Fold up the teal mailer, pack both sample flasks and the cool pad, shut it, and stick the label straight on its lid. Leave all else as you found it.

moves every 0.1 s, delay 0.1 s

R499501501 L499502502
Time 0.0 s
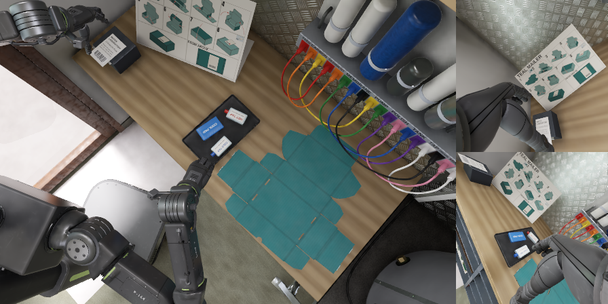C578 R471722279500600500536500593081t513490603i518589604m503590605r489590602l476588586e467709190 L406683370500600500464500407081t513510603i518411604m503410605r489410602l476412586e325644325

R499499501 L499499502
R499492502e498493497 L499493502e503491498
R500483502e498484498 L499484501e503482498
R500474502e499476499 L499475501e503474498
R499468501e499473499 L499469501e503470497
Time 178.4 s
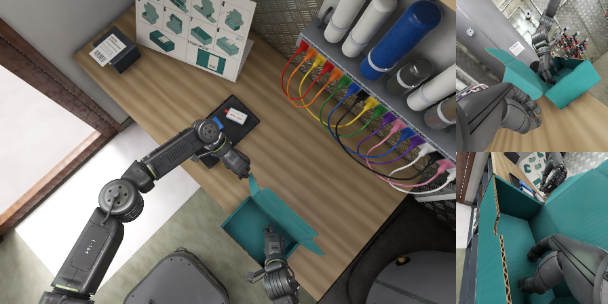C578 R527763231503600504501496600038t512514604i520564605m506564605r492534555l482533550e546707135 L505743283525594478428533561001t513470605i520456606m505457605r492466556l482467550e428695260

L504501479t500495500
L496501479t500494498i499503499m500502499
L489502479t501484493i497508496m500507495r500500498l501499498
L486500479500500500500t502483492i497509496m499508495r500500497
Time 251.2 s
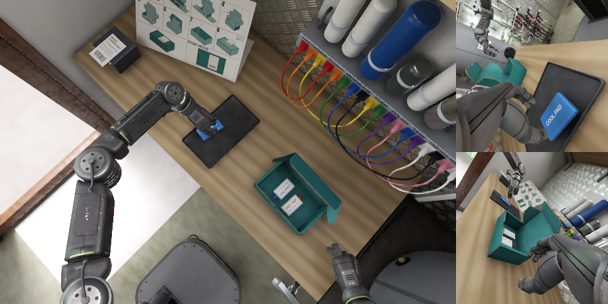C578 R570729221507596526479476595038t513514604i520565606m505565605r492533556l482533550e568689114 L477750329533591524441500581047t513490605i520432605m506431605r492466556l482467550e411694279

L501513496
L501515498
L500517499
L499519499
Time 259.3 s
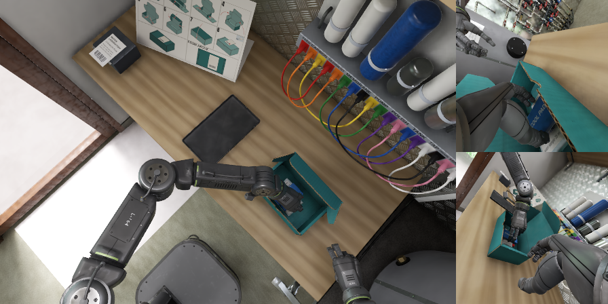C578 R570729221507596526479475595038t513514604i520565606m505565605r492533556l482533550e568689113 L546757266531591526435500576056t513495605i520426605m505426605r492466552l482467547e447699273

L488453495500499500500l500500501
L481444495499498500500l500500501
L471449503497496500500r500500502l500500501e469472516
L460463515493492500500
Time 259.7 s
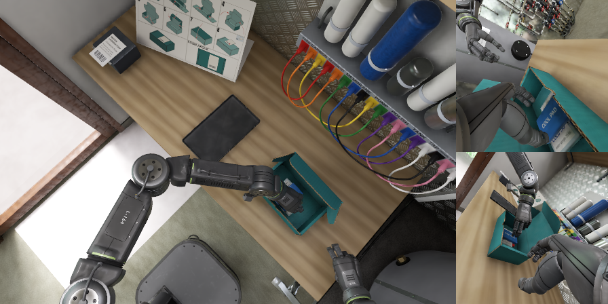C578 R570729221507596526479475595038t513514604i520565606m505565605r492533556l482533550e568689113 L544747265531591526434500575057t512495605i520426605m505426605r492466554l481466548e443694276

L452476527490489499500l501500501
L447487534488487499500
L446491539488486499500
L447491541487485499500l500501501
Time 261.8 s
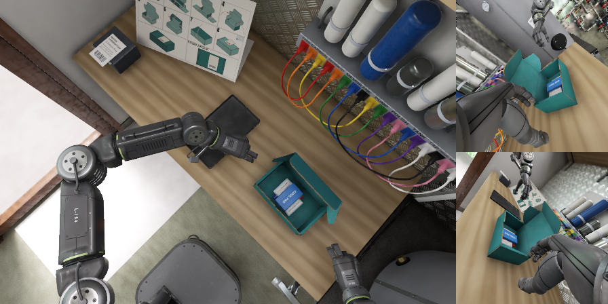C578 R570729221507596526479476595038t513514604i520565606m505565605r492533556l482533550e568689114 L505729297527596503409524535057t512495605i520426605m505426605r492467555l482467550e403687279

R508496508506508511500 L509496507488493496500
R513495512508511516500 L513495511483489495500t500496500m500505500
R515495513509512518500 L515494512481488494500t501500500i500501500m500501500
R515495514509512518500 L515495512480487494500t500495500i500503500m500503499l500500499
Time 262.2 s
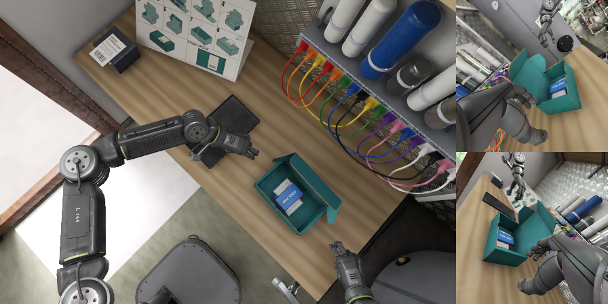C578 R571728223500595530487470595043t513512604i520567606m505568605r492533556l482533550e568690114 L507728298530595496408530527048t513492605i520432605m505431606r492467555l482467550e405689280

R515495513509513519500 L515495512480487493500t500499500i500501500m500501500l501500500
R514494514510513519500 L515495512480487493500t500497500i500502500m500502500e515508501
R514495514510513519500 L515495513480487493500t500499500i500499500m500499500
R514495514510513519500 L516495513480487493500
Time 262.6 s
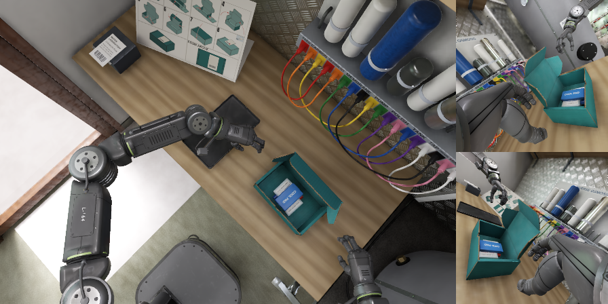C578 R576727228486591540507461592044t513511604i520568606m505568605r492533556l482533550e568692116 L512727302537591480408539507044t513489605i520433605m505433605r492467555l482468550e409691280

R515496514509513519500 L516495512480487493500m500499500
R514496516509513518500 L518495511481487493500
R514496521509513518500 L522495511481487493500
R512496533508511515500 L535496508484489494500
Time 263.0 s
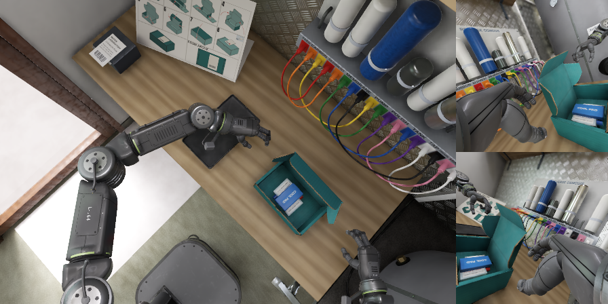C578 R580725233475582551527455585044t513511604i520568606m505568605r492533556l482533550e568696118 L518725305547582467412545486044t513489605i520433605m505432605r492467555l483468550e413694280

R511497544506508511500e501508542 L544497504488492495500
R507498538504505507500e501505538 L539498501
Re500503525
hold
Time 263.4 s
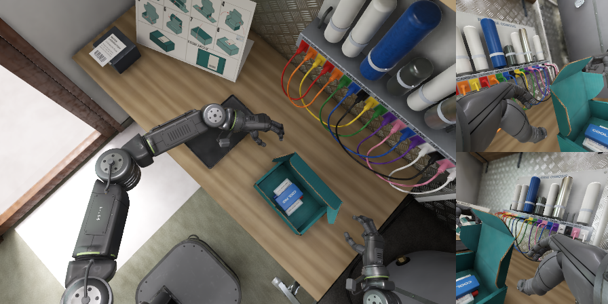C578 R584724244469574560542454579044t513511604i520568606m505568605r492533556l482533550e568699128 L529724307555574460416546470044t513489605i520433605m505432605r492467555l483468550e424697279

R498497502 L502498498500499500500
hold
hold
hold
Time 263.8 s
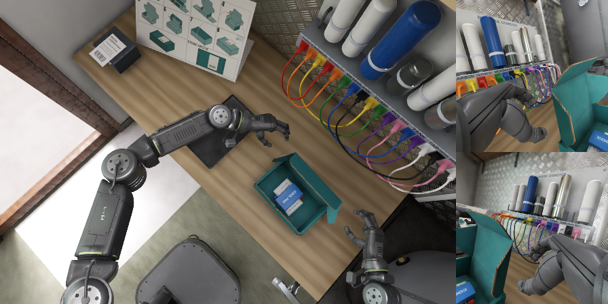C578 R584724247469573561543454578044t513511604i520568606m505568605r492533556l482533550e568699130 L532724307555573460417546469044t513489605i520433605m505432605r492467555l483468550e426697279

hold
R499499499
R496499502 L501499495
R490499509 L507499489
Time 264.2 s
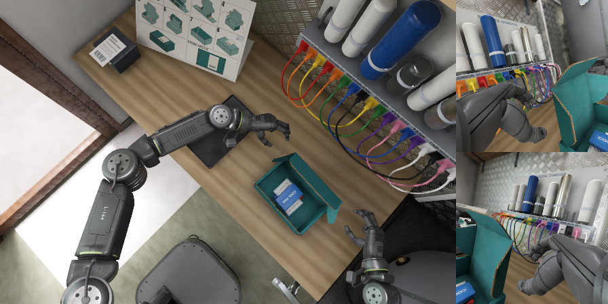C578 R584724247469573561543454578044t513511604i520568606m505568605r492533556l482533550e568699130 L532724307555573461417546469044t513489605i520433605m505432605r492467555l483468550e426697279

R485499515 L513499483
R482499519 L516499480
R481499519 L517499479
R481499518 L516499479e509497500
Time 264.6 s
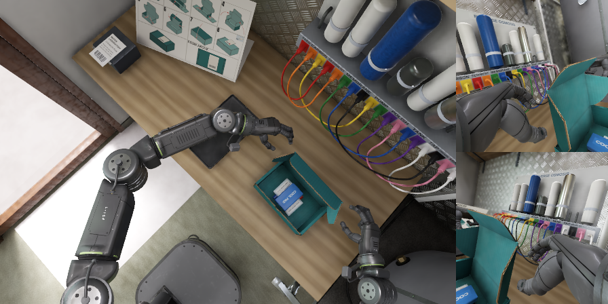C578 R581724251469573561543454578044t513511604i520568606m505568605r492533556l482533550e568698133 L535724304555573461417546469044t513489605i520433605m505432605r492467555l483468550e427697279

R481499517e501491517 L514499478
R481499515 L512499479
R480499513 L510499479
R480499510 L507500480
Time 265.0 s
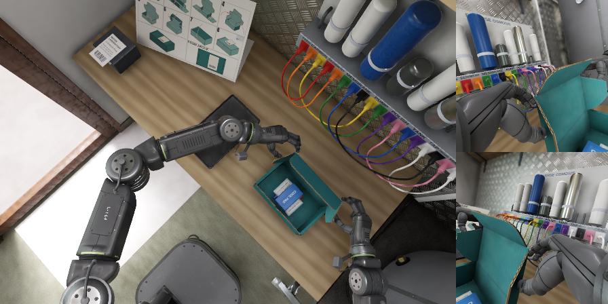C578 R576724256469573561543454578044t512511604i520568606m505568605r492533556l482533550e569695138 L540724297555574461417546469044t512489605i520433605m505432605r492467555l483468550e429696279

R479501503502500498500 L501501480502500498500t501500500
R476504494505500494500 L491504478505500494500
R475507485508500491500t502500500 L482507477508500490500
R474510480510500488500t503500500 L477511477510501488500
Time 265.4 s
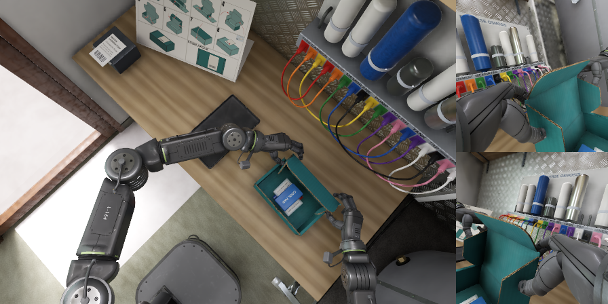C578 R569725258471573562541451577044t511511604i520568606m505568605r492533556l482533550e567701137 L541725291557573463418549470044t511489605i520433605m505432605r492467555l483468550e425698279

R477514479511500487500 L476514479510500487500t502501500
R479517480512500487500 L477517481511500487500
R481520481512500487500t503500501 L479520483511500487500
R482523482512500487500 L480522484511500487500t502500500
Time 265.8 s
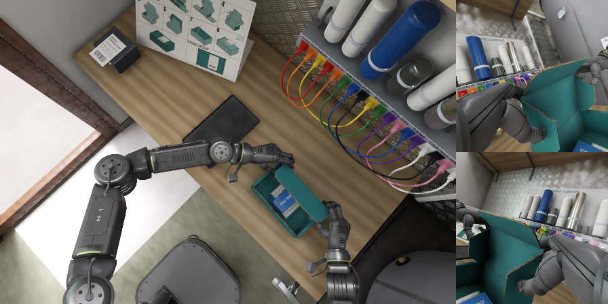C578 R563728253479569569535439571045t513511604i520569606m505568605r492533556l482533550e563712131 L535728285566569469425561476045t512489605i520431605m505432605r492467555l483468550e417706276

R483525483512500487500i500498500 L482524486511500487500i500502500
R485527485512500487500 L484526487511500487500i500503500e489549466
R490523486509500489500t501500500 L487523491512502491500
R498515487506500493500i500497500 L491514496513507499500i500503500
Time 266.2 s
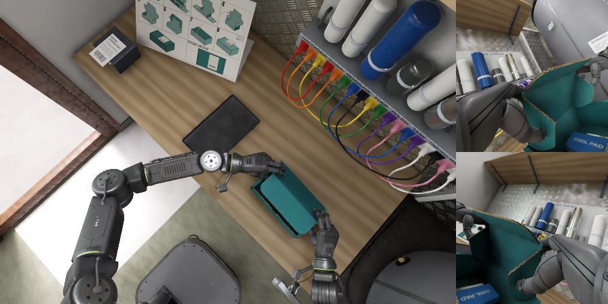C578 R558734248488562577526427563045t514511605i520569606m505568605r492533556l482533550e554725125 L530734281574563477434573484045t513489604i520431605m505432605r492467555l483468550e411720267

R505506486t500500499 L496506500514511506500i500503500
R510500485t500501499i500496499 L498500503515513510500i500504500
R514496482 L499498503513512511500t501499500
R517492479i499497499 L499497503511510509500t500498500
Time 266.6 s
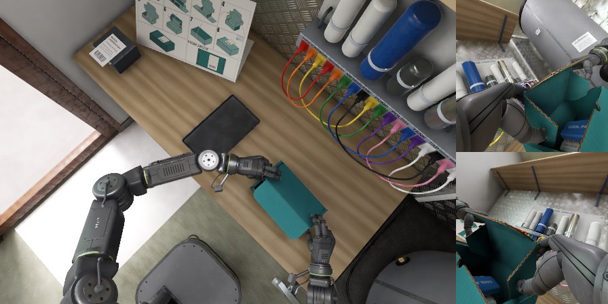C578 R558738244492559580521422559045t513510604i520568605m505568605r492533556l482533550e551728122 L528738281572567479432573500046t514490604i520431605m505432605r492467555l483468550e411721267

R516491480 L499497502508507507500i499505500
R511493485t499500500i500501500 L499498501
Ri500502501 Lt499499500i499506500
Lt499500500
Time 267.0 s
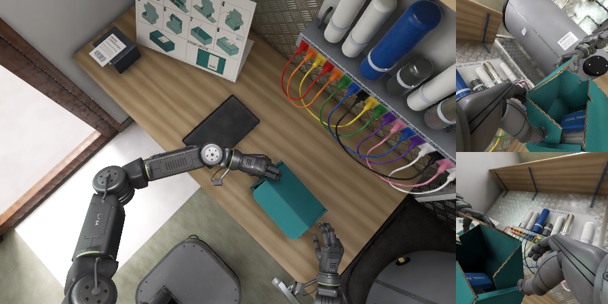C578 R563736239492559580521422559042t513512604i519566604m505568605r492533556l482533550e553723116 L527737281564574480427567514045t514489605i520431605m505432605r492467555l483468550e413715271

hold
Li500506500
hold
R499491497497501501500t500494500i500506500m500505500
R498477493491502503500t500488500i500511500m500511500 Li499507499
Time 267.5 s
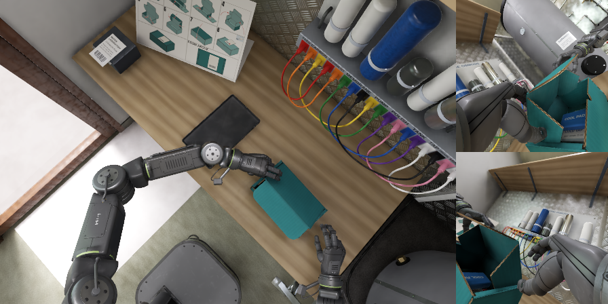C578 R564736238492559580521422559043t513512604i520567605m505568605r492533556l482533550e554723116 L527737282564575481427566515044t513489605i520431606m505432605r492467555l483468550e413715271

R495465494485503506500t500484500i500515500m500515500
R488460501481504507500t500483499i500516499m500517500
R481463513479504508500e524468524
R473467526478504508500e520476542
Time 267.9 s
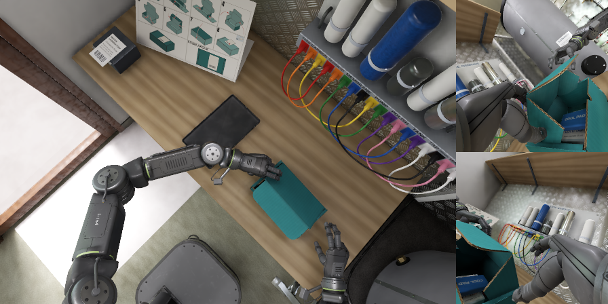C578 R563728237491568573527431567077t512495604i520584605m505584606r492533556l482533550e558716115 L527737281564575481427566515044t513489605i519433605m505432605r492467555l483468550e414715271

R468470535478504509500e516481558 Li500505500
R464473541478504509500e510485570
R461479545479504508500e504487577
R459487547480504507500
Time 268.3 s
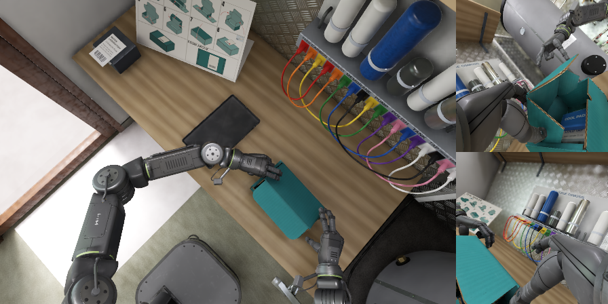C578 R554719245486581556536451580081t512489603i520589604m505590605r492533556l482533550e564710129 L527737282564575481427566515044t513489605i520433605m505432605r492467555l483468550e414715271

R457496549482504506500 Li500505499
R456505549484503505500
R463508541488502504500
R475507527
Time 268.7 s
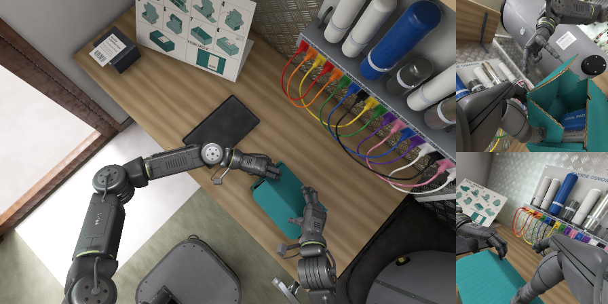C578 R542717260481590540542471586081t512489603i520589604m505590605r492533556l482533550e562707153 L527737282564575481427566515044t513489605i520433605m505432605r492467555l483468550e413715271

R487503513 L499500499i500505500
hold
hold
hold
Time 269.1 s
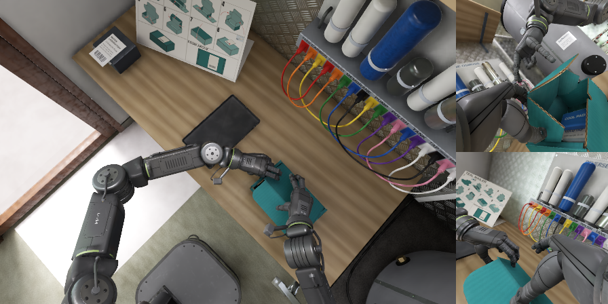C578 R536719267480592534543477587081t512489603i520589604m505590605r492533556l482533550e558706163 L527737282564575481427566515044t513489605i520433605m505432605r492467555l483468550e413715271

hold
hold
Li500504500
R501499498
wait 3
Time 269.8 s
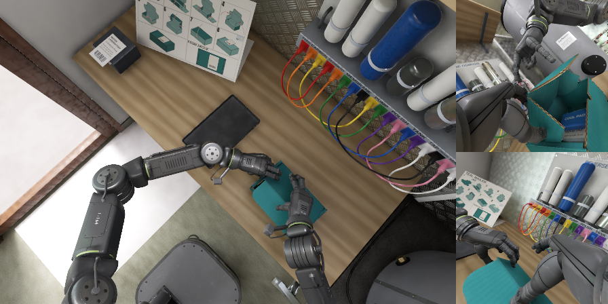C578 R536719267480592534543477587081t512489603i520589604m505590605r492533556l482533550e558707163 L527737282564575481427566515044t513489605i520433605m505432605r492467555l483468550e413715271

hold
R493508493 Lt500506500i499498500m500495500
R488515489 Lt500507500i499495500m500493500
R488519489 Li499494500
R493518492 L500499499500500501500t500503500i500495500
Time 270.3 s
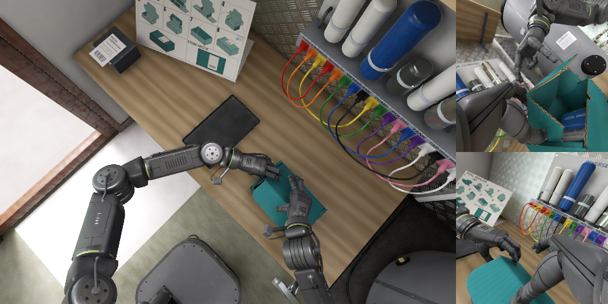C578 R535721266480592534543477587081t512489603i520589604m505590605r492533556l482533550e558708162 L527738282564575481427566515051t513493605i519430605m505428605r492467555l483468550e413715271

R497513496 L503496506501500507500
R499509498 L507492514502500515500
R500505499 L510491521503499521500
L513494523504499524500
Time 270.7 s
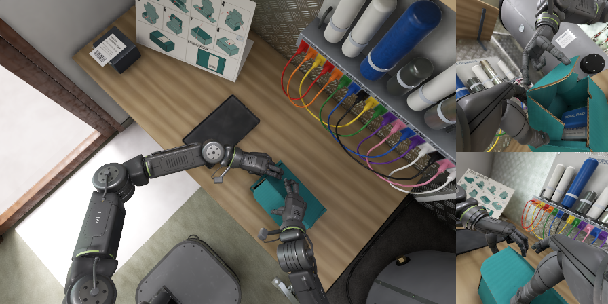C578 R533725264480592534543477587081t513490603i520589604m505590605r492533556l482533550e557711160 L528737283559578481423562515058t513496605i519425605m505425605r492467555l483468550e415712273

L516501524505499524500e540463514
L519508523505499525500
L521514522505499525500
L522521520505499524500
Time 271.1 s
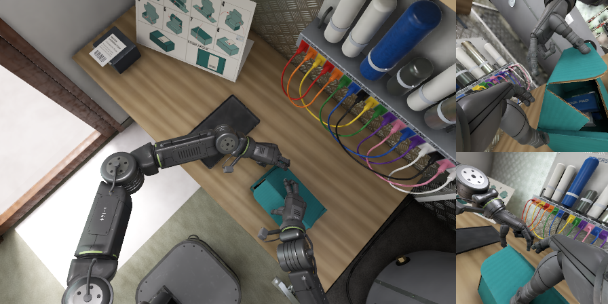C578 R533726264480592534543477587081t513489603i520589604m505590605r492533556l482533550e557711160 L532738291538591484410541517058t513496605i519425605m505425605r492467555l483468550e426701278

L520533513504499520500
L516544504503499515500
L508543495
L501534490
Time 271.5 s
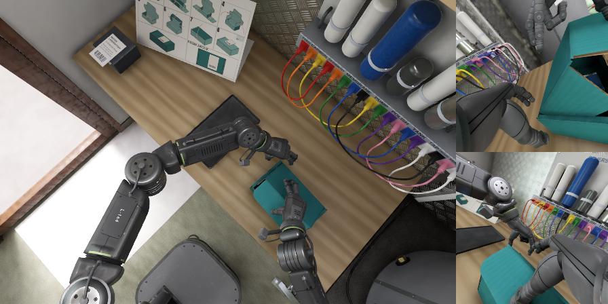C578 R533726264480592534543477587081t513489603i520589604m505590605r492533556l482533550e557711160 L537747296517598488403519517058t513496605i519425605m505425605r492467555l483468550e442697275

L497520490501500502500
hold
hold
hold
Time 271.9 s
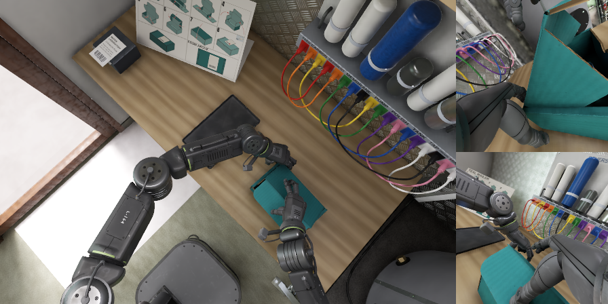C578 R533726264480592534543477587081t513489603i520589604m505590605r492533556l482533550e557711160 L538755294513599489403514517058t513496605i519425605m505425605r492467555l483468550e444701274

hold
hold
R500505499499500502500
R500511500498500503500 Li501501500
R502518501496500505500
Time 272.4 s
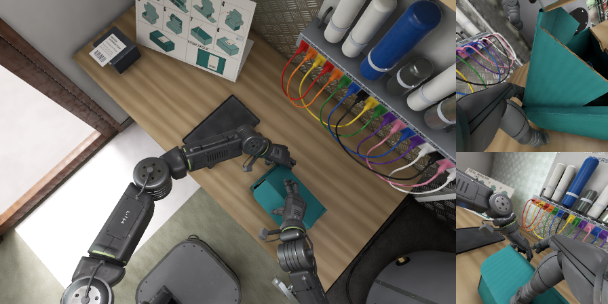C578 R533726264480592534543478587081t513489603i520589604m505590605r492533556l482533550e557711160 L538756294512599489403514517058t513496605i519425605m505425605r492467555l483468550e444701274

R503521503495500506500t499500500e498500503
R505521504494500507500e498499504
R506519505494500507500
R505514503
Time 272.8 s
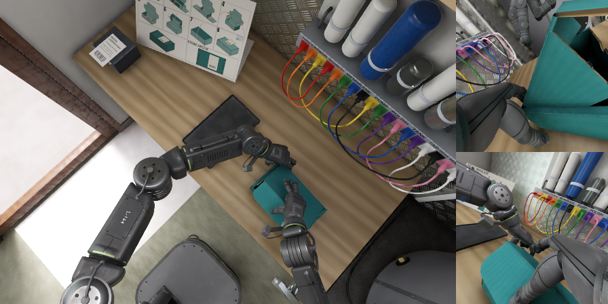C578 R534732265474592529545485588081t514488603i520589604m505590605r492533556l482533550e556712160 L538756294512599489403514517058t513496605i520425605m505425605r492467555l483468550e444701274

Rt498503501
Rt497504501
hold
Rt496505501
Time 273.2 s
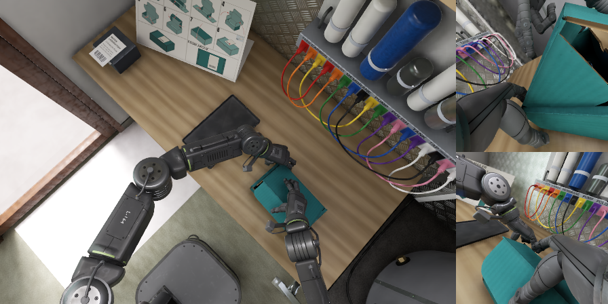C578 R535735266470592526545490589081t514487602i520589604m505590605r492533556l482533550e556712161 L538756294512599489403514517058t513496605i520425605m505425605r492467555l483468550e444701274

hold
Rt496505501
hold
Rt496505501
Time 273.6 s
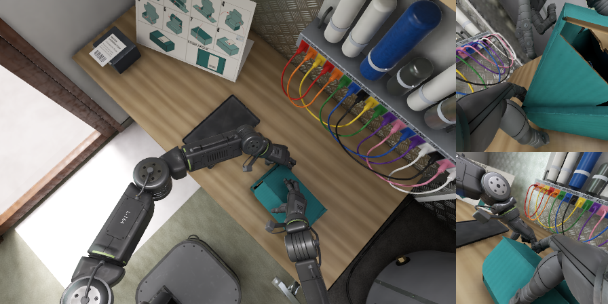C578 R535735266470592526545490589081t513488603i520589604m505590605r492533556l482533550e556712161 L538756294512599489403514517058t513496605i520425605m505425605r492467555l483468550e444701273

Rt497506501
Rt497506501
R500500500t498509503i500495501m500498500
R501502500t500505502i500493501m500492500
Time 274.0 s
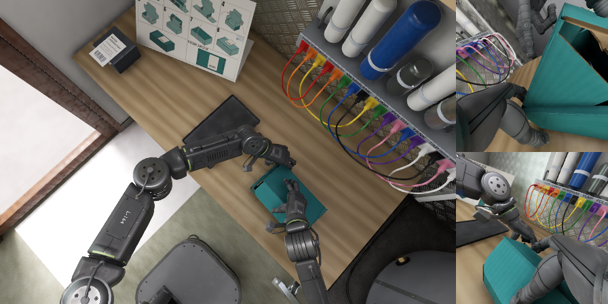C578 R535736266470592526545490589081t512490603i520589604m505590605r492533556l482533550e556712161 L538756294512599489403514517058t513496605i520425605m505425605r492467555l483468550e444701274

R503504501i500493501m500490500 Li501501500
R504507501t500503501i500495500m500495500
R504509501t499502500i501500500m500501500
R504508501501500499500t499509502i500498500m500498500r500500499l500500499
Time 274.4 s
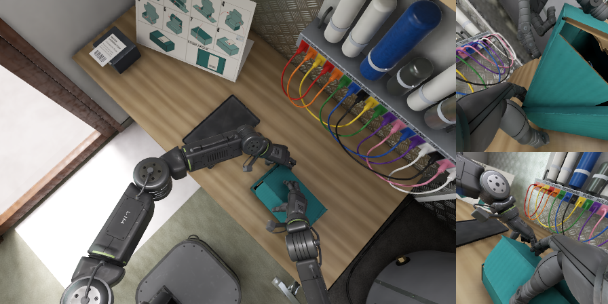C578 R536736266470592526545490589078t514490603i520581606m505581605r492533556l482533550e556712161 L538756294512599489403514517058t513496605i520425605m505425605r492467555l483468550e444701273

R503506501502500498500i500498501r500501498l500500498
R503504500503500497500
R502503500503500497500 Li500502500
R501502500503500497500t498508502r500500499
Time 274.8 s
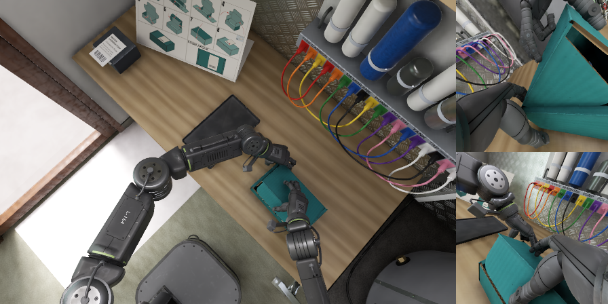C578 R537738266471592526545489589075t515491604i520579606m505580605r492534554l482533549e556713161 L538756294512599489402514517058t513496605i520425605m505425605r492467555l483468550e444701273

Rt498511503i500496500m500496500
Rt498512503r500500499l500500499
Rt498513503i500496500m500496500
Rr500500499
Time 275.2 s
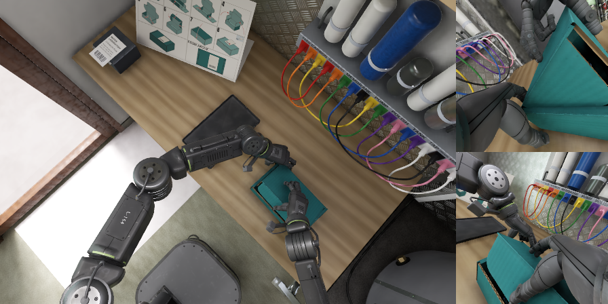C578 R537739266473592528545486588071t515494605i520577606m505578605r492534553l482533548e555713160 L538756294512599489402514517058t513496605i519426605m505425605r492467555l483468550e444701273

Li502501500
Rm500496500
Ri500497500l500501499
Rt500509502 Li502501500
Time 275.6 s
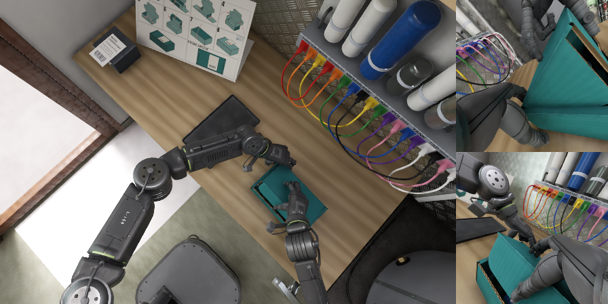C578 R537739266473592529545485588068t514496605i520576606m505577605r492534552l482533548e555713160 L538756294512599489402514517058t513496605i519426605m505425605r492467555l483468550e444701273

hold
R500503501500499500500i499497500 Li503501500
R500504502501498499500
R500505502502498497500
R499507501504498495500
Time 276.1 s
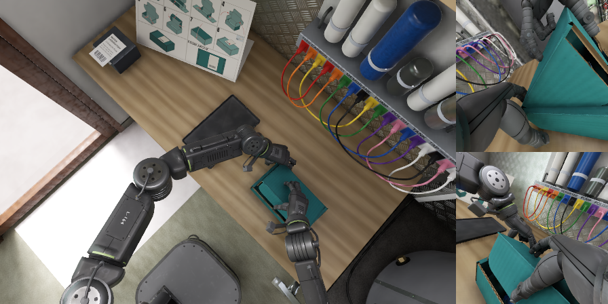C578 R537739267474592530544484588067t515496605i519575606m505577605r492534552l482534547e555714160 L538756294512599489402514517058t513496605i520425605m505425605r492467555l483468550e444701273

R497509499506499493500
R495511498508499491500i500498500m500498500
R494512496509500490500
R492512495510500489500
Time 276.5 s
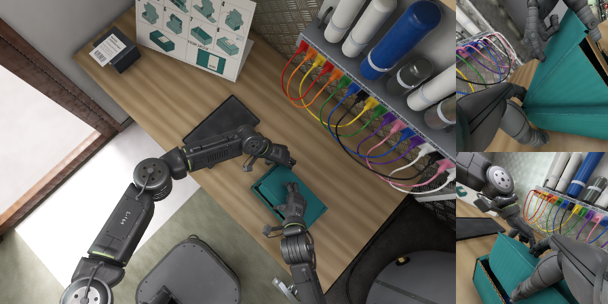C578 R537740266481592535542475587067t515496605i519575606m505576605r492534552l482534547e555716158 L538756294512599489402514517058t513496605i520425605m505425605r492467555l483468550e445701273

R493509496508500492500
Rt500508501
Rt500507501
Rt500506501
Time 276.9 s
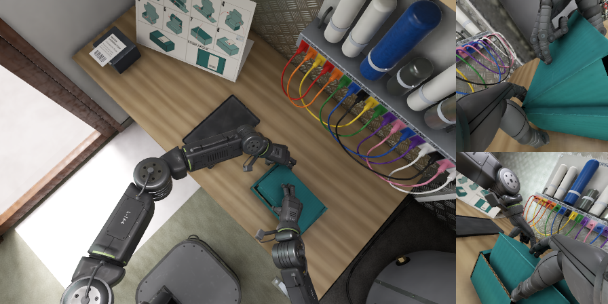C578 R536743265488590542540465585066t514498606i519575606m505576605r492534552l482534547e553721155 L538756294512599489402514517058t513496605i520426605m505425605r492467555l483468550e444701273

Rt500505500
Li502501501
Rt500504500
R497501499497500503500t500502501i500499500m500499500
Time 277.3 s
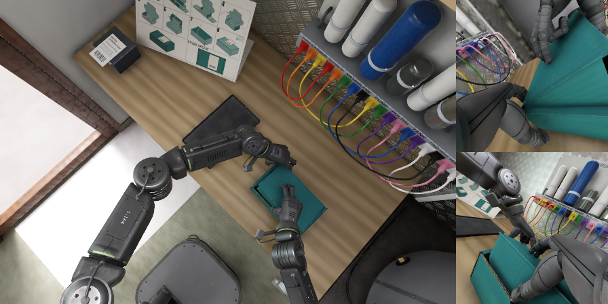C578 R536743265488590542539465585066t514497605i519575606m505576605r492534552l482534547e553721155 L538756294512599489402514517058t513496605i521426606m505425605r492467555l483468550e444701274

R496501499494500507500t500500501i500501500m500501500 Li501501500
R495500498492500509500t500500501m500501500 L499500498
R495500497492499509500t499501500i500502500m500501500
R495501496493499508500t500499500i500502501m500501501
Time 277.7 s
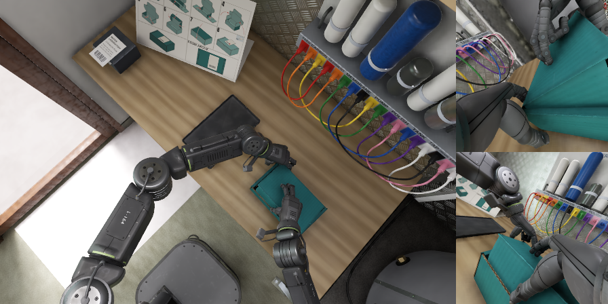C578 R535743265483591538542472586071t515495605i519577606m505579605r492534552l482534547e553720156 L538756294512599489402514517058t513496605i521426606m505425605r492467555l483468550e444701274

R495503495494499506500t500497499i500506500m500505500
R495504495495499504500t499496499i500509499m501510500r500500502l500500501 Li500499500
R496506496i501511497m501510500 Li500499499
R496508497t498497499i501509496m501507500l500500501
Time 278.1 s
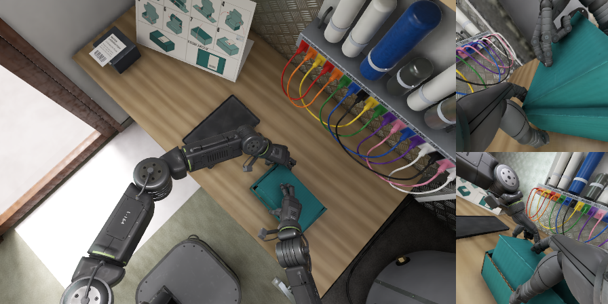C578 R534743264477592533543479588081t514492604i519586605m505589605r492534553l482534547e554718156 L538756294512599489403514517058t513496605i521426606m505425605r492467555l483468550e444701273

R496510497499500501500i501503499r500500502l500500501
R496511497i500501500r500500503l500500501
R497511497m500499501 Li499500500
R497510498m499497502r500500503l500500501
